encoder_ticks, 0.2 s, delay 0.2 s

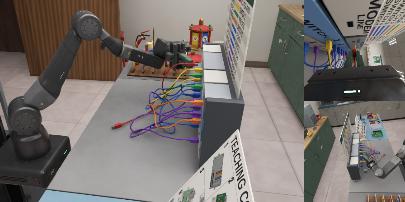R joints -34 48 66 -90 90 24, 699 164 205, 56 -83 1, 0 1 100, 11. Torso joints 253. Base. Camera 699 -855 591, -13 87 -48, 99 14 0
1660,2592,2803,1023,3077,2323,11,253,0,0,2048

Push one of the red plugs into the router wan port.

1666,2600,2791,1022,3070,2318,0,253,0,0,2048
